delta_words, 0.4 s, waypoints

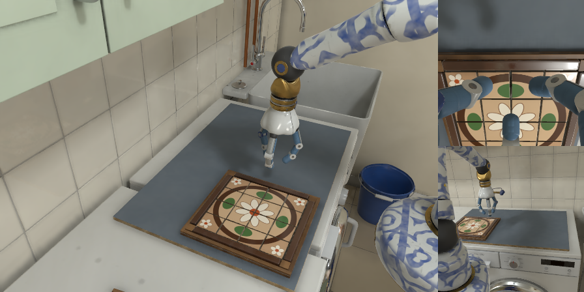R 152 532 752, -2 100 0, 54 1 -84, 40, tips 0 -28 147, 24 14 146, -24 14 147. Base. Camera 651, 1 55 83, 100 -2 0

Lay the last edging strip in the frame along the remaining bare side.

R right 21 up 52 away 43 tipaway 0 open 29t500486500i513507500m487507500 B500500500
